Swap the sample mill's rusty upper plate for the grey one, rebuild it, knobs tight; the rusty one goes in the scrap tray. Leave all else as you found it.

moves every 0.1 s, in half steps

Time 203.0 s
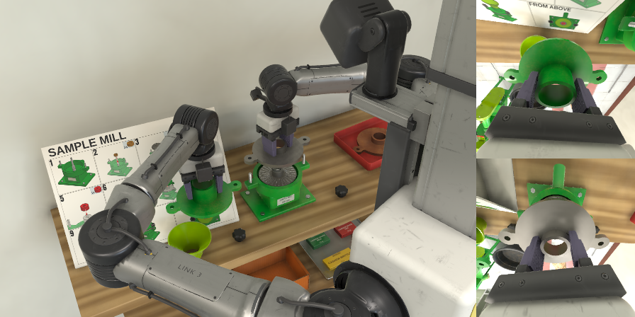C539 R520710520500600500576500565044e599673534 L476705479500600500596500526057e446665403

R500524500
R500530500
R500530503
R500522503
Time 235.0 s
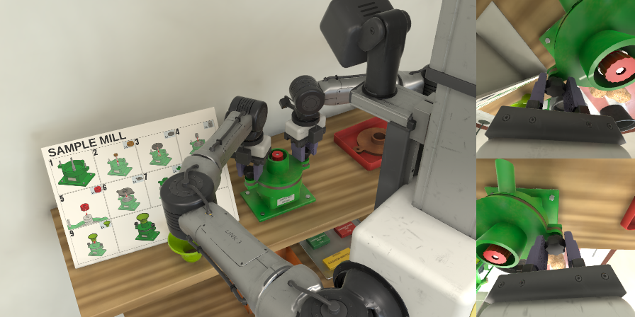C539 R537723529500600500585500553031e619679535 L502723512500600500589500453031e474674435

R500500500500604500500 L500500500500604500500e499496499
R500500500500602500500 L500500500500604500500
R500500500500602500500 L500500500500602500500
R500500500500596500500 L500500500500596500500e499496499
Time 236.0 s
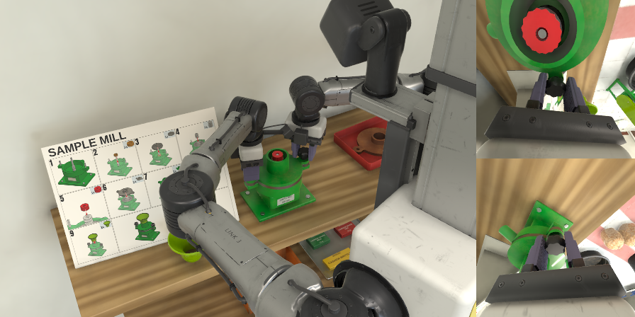C539 R537723529500600500593500463031e619681534 L502723512500600500514500401031e474673435

hold
hold
R500500500499494499500 L500500500500492500500
R500500500499458499500 L500500500500458500500
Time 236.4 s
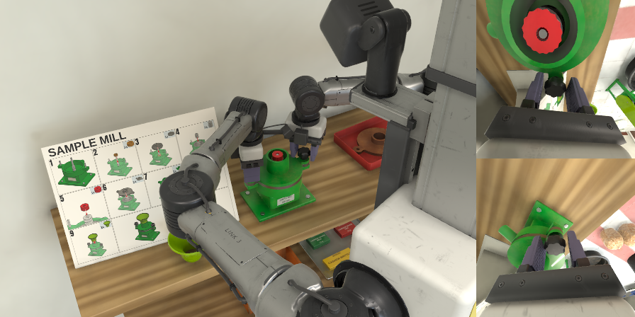C539 R537723529500600500593500464040e619681534 L502723512500600500516500401040e474673435

R500500500500418500500 L500500500500420500500e500500500
R500500500501400501500e501492501 L501500501500400500500
R499500501500398500500 L501498501500398500500
R500500503500398500500 L500498500500398500500
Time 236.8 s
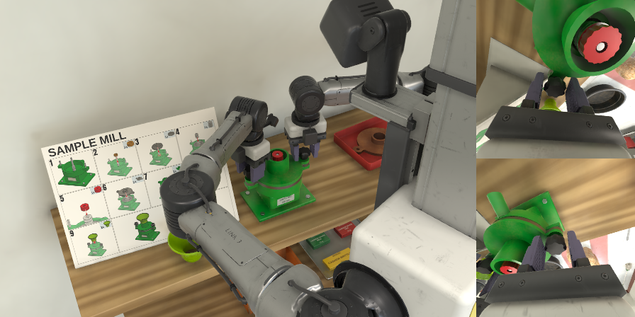C539 R537723529500600500595500531040e619680534 L502723512500600500574500433040e474673435

R500500500500398500500 L500500500500396500500e500498500
R500500500500396500500e499490501 L500502500500396500500
R500500500500396500500 L501500501500398500500
R500500503500398500500 L500500503501398499500
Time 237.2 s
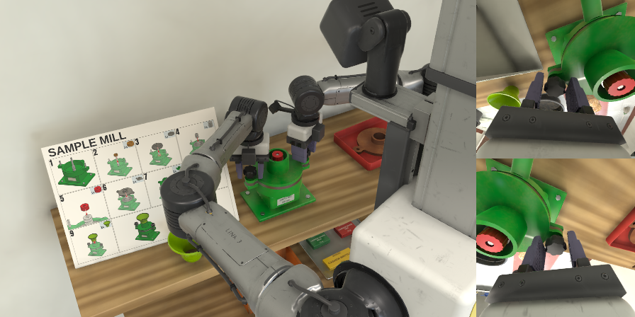C539 R537723529500600500547500588040e619679535 L502723512500600500600500503040e474673436

R500500500500398500500 L499500501500396500500
R499500499500398500500 L499500499500396500500
R499500499500396500500e499490501 L500500500500398500500e500500500
R500500500500396500500 L500500500500398500500
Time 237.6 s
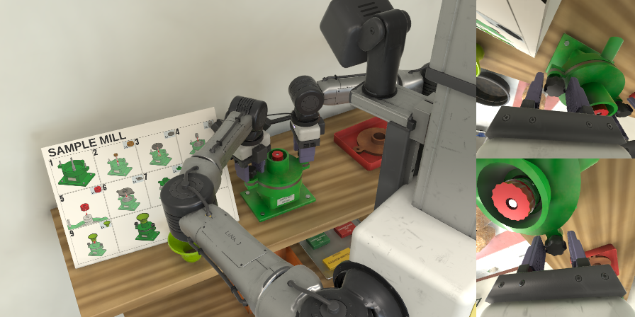C539 R537723529500600500473500596040e618678535 L502723512500600500570500572040e474675435

R500500500500404500500 L499500501500404500500
R500500500500440500500 L500500500500440500500
L500500500500478500500
L500500500
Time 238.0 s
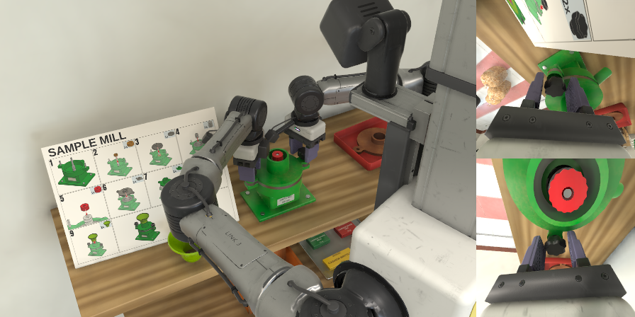C539 R537723529500600500432500574040e618677535 L502723512500600500530500595040e474676436

hold
R500500500500500500460 L500500500500500500460
hold
hold
hold
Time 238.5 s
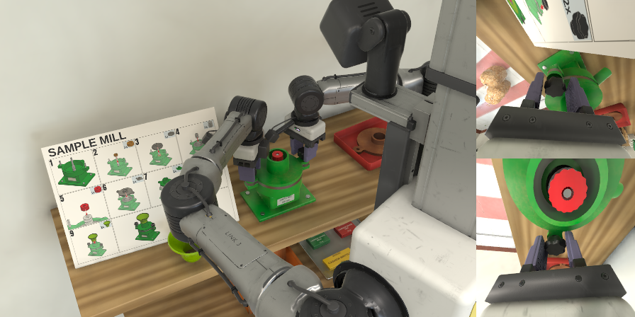C539 R537723529500600500432500574032e618677535 L502723512500600500530500595039e474676435

hold
hold
R500500500500508500500 L500500500500508500500
R500500500500542500500 L500500500500544500500
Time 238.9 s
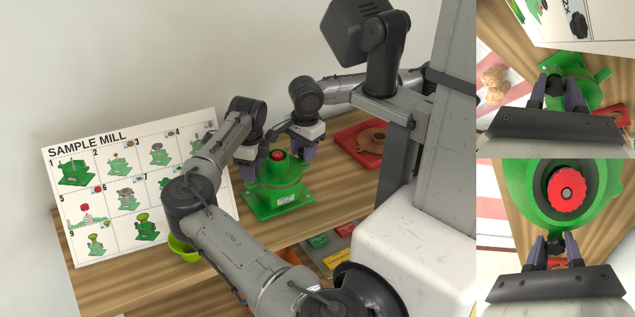C539 R537723529500600500434500575031e618677535 L502723512500600500532500595031e474676435

R500500500500580500500 L500500500500582500500e499494499
R501500501500600500500 L500500500500598500500
R500500500500602500500e500500500 L500500500500602500500
R500500500500604500500 L500500500500604500500
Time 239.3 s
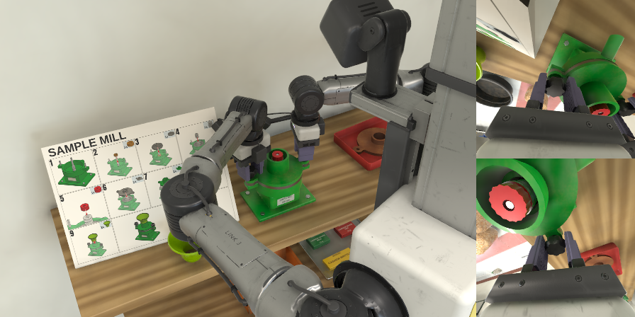C539 R537723529500600500495500600031e618678535 L502723512500600500584500554031e474675435

R501500499500604500500 L500500500500602500500e499494499
R501500499500602500500 L500500500500602500500
R501500499500602500500 L500500500500604500500
R501500499500604500500 L500500500500604500500e499494499
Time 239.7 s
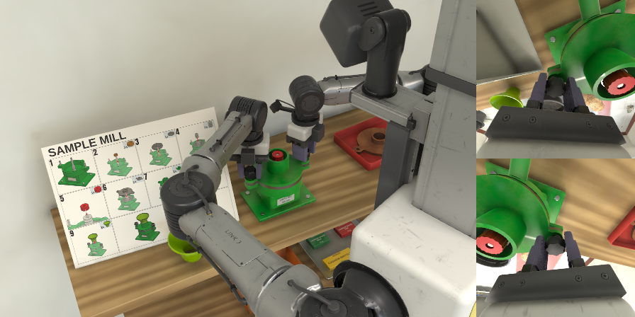C539 R537723529500600500566500575031e619679535 L502723512500600500598500480031e474674435

R501500499500604500500e500500500 L500500500500602500500
R501500499500602500500 L500500500500602500500
R500500497500602500500 L500500500500604500500
R500500497500602500500 L499500499500604500500
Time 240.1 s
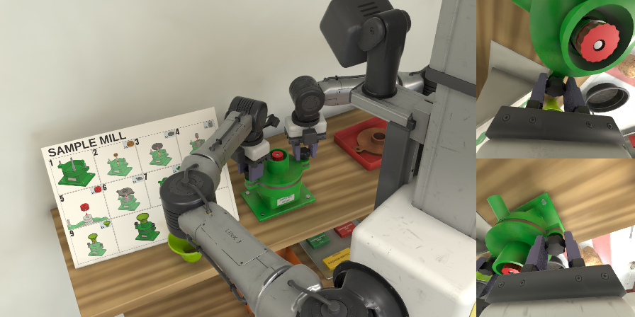C539 R537723529500600500600500508031e619680534 L502723512500600500557500418031e474673435

R499500499500596500500 L500500500500596500500e499492499
R499500499500560500500 L500500500500560500500
R499500499500522500500 L500500500500522500500
hold
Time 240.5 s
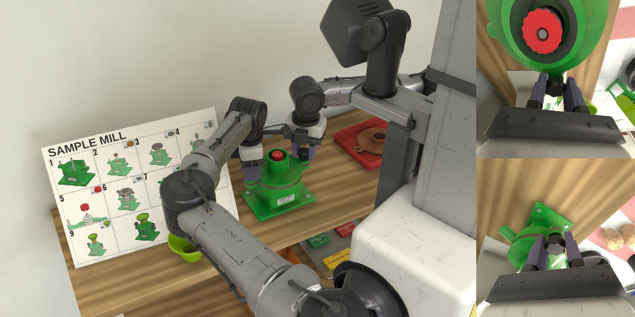C539 R537723529500600500593500463031e619681534 L502723512500600500514500401031e474673435

hold
R499500499500500500510 L500500500500500500510
R499500499500500500509 L500500500500500500509
hold
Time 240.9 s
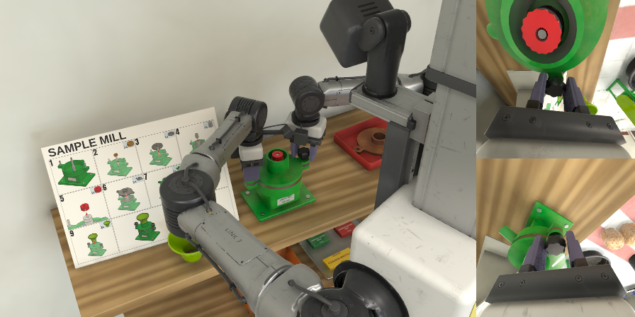C539 R537723529500600500593500462041e619681534 L502723512500600500514500401031e474673435

hold
hold
hold
R500500500500492500500 L500500500500492500500
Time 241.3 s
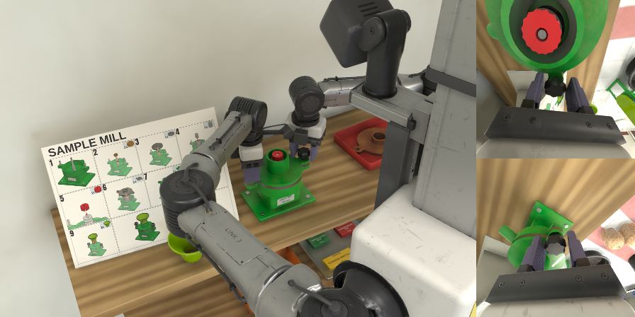C539 R537723529500600500593500463040e618681534 L502723512500600500514500401040e474673435

R500500500500456500500e501492501 L500500500500458500500
R501500501500418500500 L500500500500420500500
R501500501500402500500 L500500500500400500500
R501500501499398499500 L500500500500398500500e500498500
